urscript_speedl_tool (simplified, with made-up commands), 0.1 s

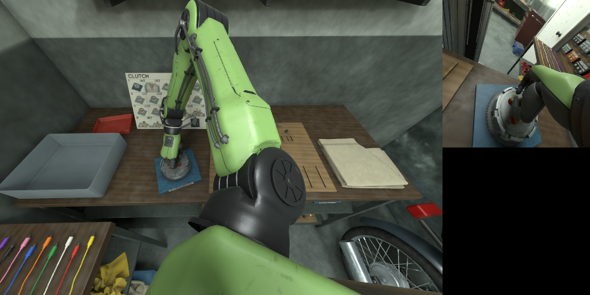R -186 542 342, 0 100 0, -23 1 -97, 5, tips 17 33 107, 18 61 108, 6 43 74, -10 40 66. Base. Head -66 52. Camera 635, 0 79 61, 100 0 0

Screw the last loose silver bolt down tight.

speedl(in_tool([-0.005, 0.000, 0.002, 0.00, 0.00, 0.00]), a=5)
rq_move(254)
set_thumb([0.000, 0.049, -0.001])
set_index([0.000, -0.047, 0.000])
set_middle([0.000, 0.000, 0.000])
set_ring([0.000, 0.000, 0.000])
set_base([0.000, 0.000, 0.00])
set_head([0.00, 0.00])
